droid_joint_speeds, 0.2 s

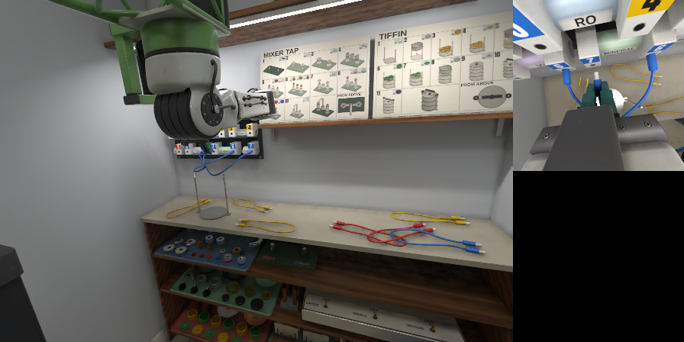R joints 10 92 -97 109 56 -91 101, 868 308 299, 56 -2 -83, -1 -100 2, 13. Torso joints 461. Base. Camera -94 -295 476, 90 34 -26, 34 -94 -7

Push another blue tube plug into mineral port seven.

[-0.03, -0.07, -0.02, -0.14, -0.08, 0.11, -0.05, 1.00, 0.000, 0.000, 0.000, 0.00]
